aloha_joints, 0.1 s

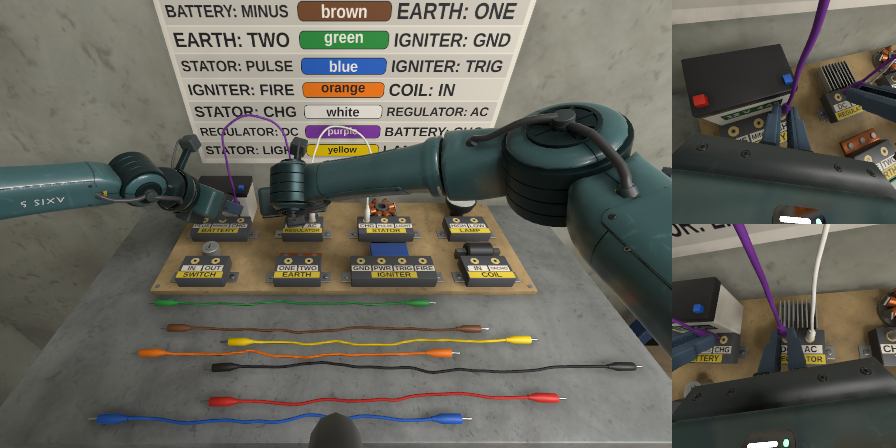R joints 96 -3 -115 69 -123 52 83, 627 85 77, 70 13 -71, 18 -98 0, 10. L joints 96 48 -114 89 -100 27 20, 630 208 76, 61 -35 -71, -50 -87 1, 10. Torso joints 350. Base. Head 0 40. Camera 114 0 468, 76 0 -64, 0 -100 0
[1.679, 0.834, -1.992, 1.552, -1.746, 0.466, 0.355, 0.09, 1.671, -0.053, -2.009, 1.203, -2.154, 0.915, 1.446, 0.09, 0.350, 0.000, 0.000, 0.000, -0.001, 0.701]

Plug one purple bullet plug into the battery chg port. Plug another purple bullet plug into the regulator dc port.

[1.675, 0.833, -1.992, 1.550, -1.750, 0.463, 0.357, 0.00, 1.666, -0.054, -2.011, 1.200, -2.158, 0.913, 1.448, 0.00, 0.350, 0.000, 0.000, 0.000, -0.001, 0.700]
